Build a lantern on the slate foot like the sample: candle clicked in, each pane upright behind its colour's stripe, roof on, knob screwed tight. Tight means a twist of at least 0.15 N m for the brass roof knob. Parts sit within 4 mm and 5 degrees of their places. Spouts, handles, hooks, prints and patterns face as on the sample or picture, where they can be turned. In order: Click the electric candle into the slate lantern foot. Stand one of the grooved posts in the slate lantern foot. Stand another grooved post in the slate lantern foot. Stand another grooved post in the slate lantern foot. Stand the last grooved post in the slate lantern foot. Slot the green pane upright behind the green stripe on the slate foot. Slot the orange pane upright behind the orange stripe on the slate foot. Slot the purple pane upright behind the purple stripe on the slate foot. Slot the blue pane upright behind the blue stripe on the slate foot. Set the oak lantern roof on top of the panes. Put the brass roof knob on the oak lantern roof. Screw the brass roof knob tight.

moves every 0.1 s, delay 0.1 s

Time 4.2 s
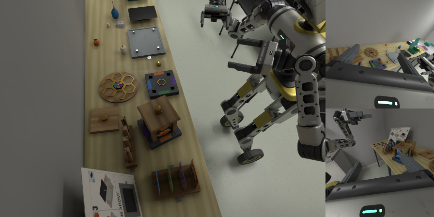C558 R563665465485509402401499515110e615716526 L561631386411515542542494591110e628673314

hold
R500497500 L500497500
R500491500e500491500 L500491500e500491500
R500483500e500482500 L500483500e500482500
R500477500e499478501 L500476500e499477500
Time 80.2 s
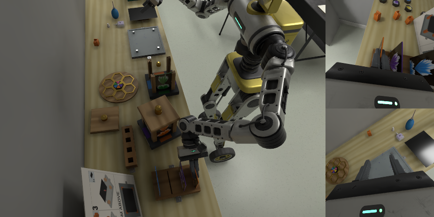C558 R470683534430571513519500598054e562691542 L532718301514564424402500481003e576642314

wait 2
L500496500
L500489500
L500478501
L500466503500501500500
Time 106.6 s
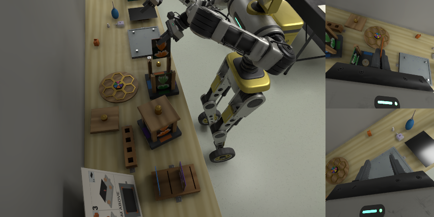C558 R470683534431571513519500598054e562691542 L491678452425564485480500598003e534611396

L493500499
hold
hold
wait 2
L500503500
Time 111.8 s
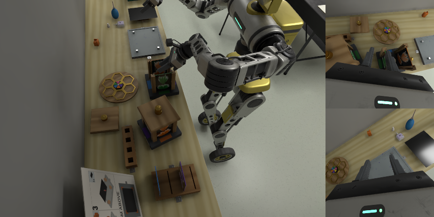C558 R470683534430571513519500598054e562691542 L497683412432572511524508597033e546616340

L511497449497515496500e556498449
L511499449497515496500e559504456
L510500449497515495500e559517461
L510501448497515495500e558527467
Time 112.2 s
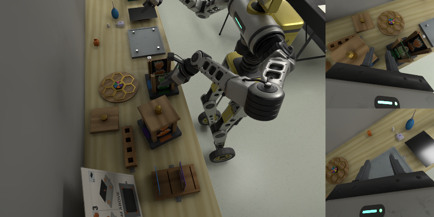C558 R470683534430571513519500598054e562691542 L501682389440577522545509589033e571619319

L511501448497516496500e555525476
L511501448497516496500
L511501448496516496500
L512502449496516495500
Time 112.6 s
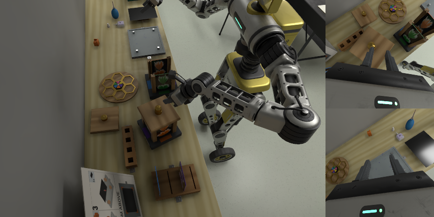C558 R470683534430571513519500598054e562691542 L506682364453582532567510573033e592629311

L512503449497517495500
L512506449497517496500
L512509449497516496500
L512514450497515496500
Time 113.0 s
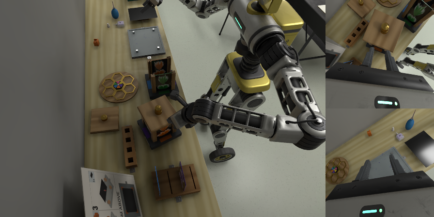C558 R470683534430571513519500598054e562691542 L511685341467586539583507555033e600634310

L511518451497515496500
L511522452497515496500
L510524453496514496500
L510526453496514496500
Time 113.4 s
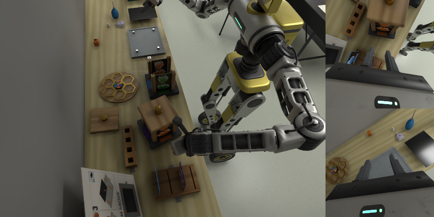C558 R470683534430571513519500598054e562691542 L514694323479589541592504538033e597634310

L510528455497514496500
L509529458498513497500
L507530469498510498500
L503533485498506499500
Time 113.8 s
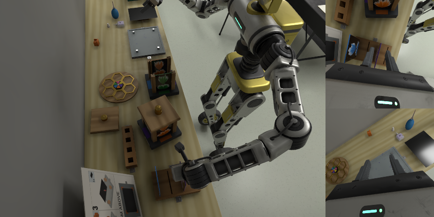C558 R470683534431571513519500598054e562691542 L518706306491591541598500520033e586636311

L500532496
L500527500
L500521501499500500500
L500517500
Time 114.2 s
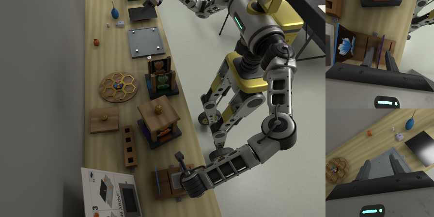C558 R470683534431571513519500598054e562691542 L518718305492591540598500518033e582640312

L500512500
L500506500
hold
hold
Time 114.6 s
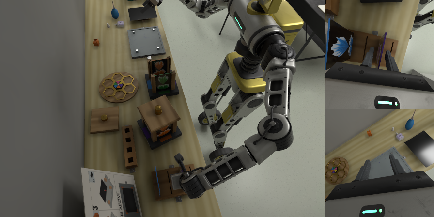C558 R470683534431571513519500598054e562691542 L518721305492591540598500518033e581642313

hold
hold
L500500500500500500468
Le497497500
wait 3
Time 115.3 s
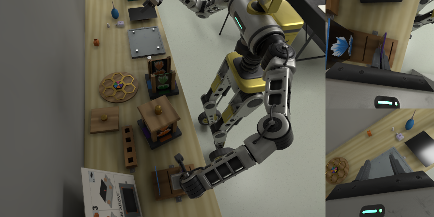C558 R470683534430571513519500598054e562691542 L518721305492591540598500518003e580641313

hold
L500495500
L500488500
L500478501
L501466504
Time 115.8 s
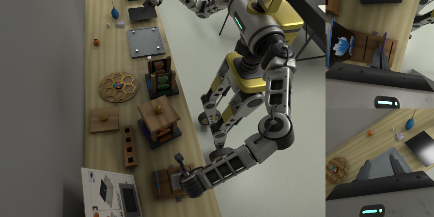C558 R470683534431571513519500598054e562691542 L518718305492591540598500518003e582639312

L502461513
L505466527
L508472538
L509475544
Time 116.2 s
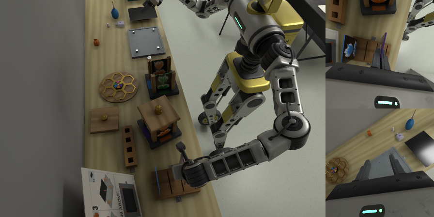C558 R470683534431571513519500598054e562691542 L520703313492592539598501518003e593635310

L509476547
L509477548
L509477548
L509477547
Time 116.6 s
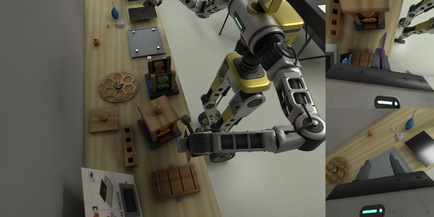C558 R470683534431571513519500598054e562691542 L524693333492592539598501518003e601636310

L509477547
L509477547501499499500
L508478547
L508478547e492490501
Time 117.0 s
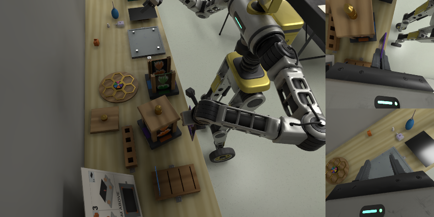C558 R470683534431571513519500598054e562691542 L528683354492592539598500519003e601634310

L506480549e484485502
L502482550e477482503
L498486551e470480505
L494490551e464476509
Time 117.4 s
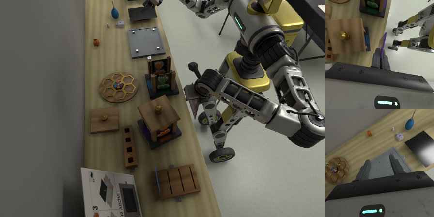C558 R470683534430571513519500598054e562691542 L531674375493592539598500519003e591627311

L491493551e459475514
L487496551e456475518
L485499551
L484500551
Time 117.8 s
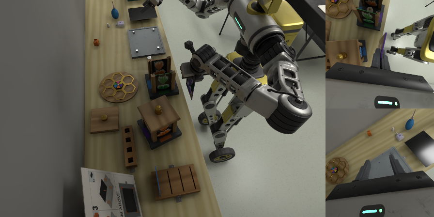C558 R470683534431571513519500598054e562691542 L527672397493592539598500519003e572616320

L483500551501499501500
L483499551
L483499550e462484540
L483500550
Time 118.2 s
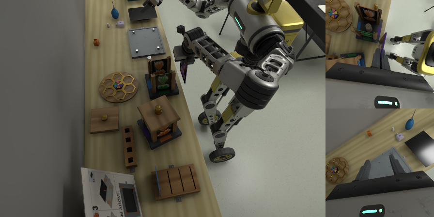C558 R470683534431571513519500598054e562691542 L521672420492591540598500520003e554609336

L483500549
L484500547
L487502538
L491506524
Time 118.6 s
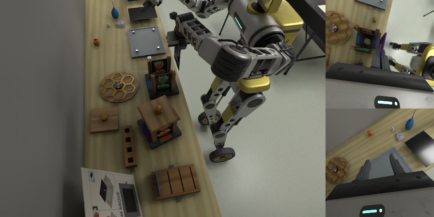C558 R470683534431571513519500598054e562691542 L515672441492591540598500520003e542607354

L495507511
L498504503
hold
L500500500
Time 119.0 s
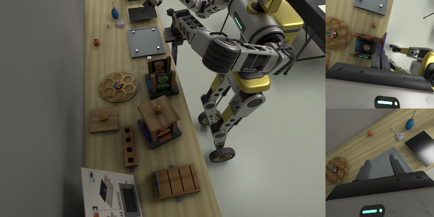C558 R470683534430571513519500598054e562691542 L513674445492591540598500520003e540608357

hold
hold
L496505499
L492511498
L492515497
